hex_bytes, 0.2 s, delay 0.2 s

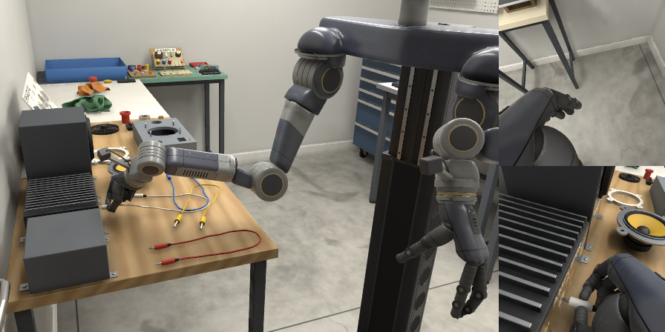R -365 581 1092, -43 89 -16, -34 0 94, 1, tips 17 34 106, 19 56 108, 6 45 64, -10 43 56, -22 42 51. L 305 451 618, -44 89 5, -55 -31 77, 96, tips 15 12 123, 21 -106 124, 4 -106 125, -13 -107 122, -28 -104 102. Base. Camera 613, 1 38 93, 100 -3 0

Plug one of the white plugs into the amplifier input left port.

800800800800800800FFF80C8337DA80C7CD7DA800800800800800800800800800800800800800800800000800800800800800800800800800800800800800800800800800800
